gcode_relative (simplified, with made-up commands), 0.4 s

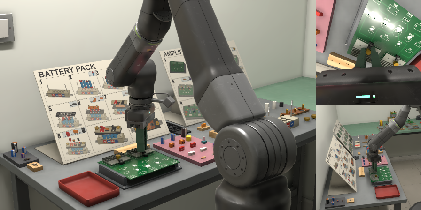R 521 -210 44, 0 0 -100, -36 93 0, 11. Base. Camera -312 769 529, 60 -76 -27, -79 -62 -1

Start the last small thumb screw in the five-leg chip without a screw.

G91 G1 X-0.2 Y0.7 Z-0.1 A0.0 B0.0 C-20.1 S26.5
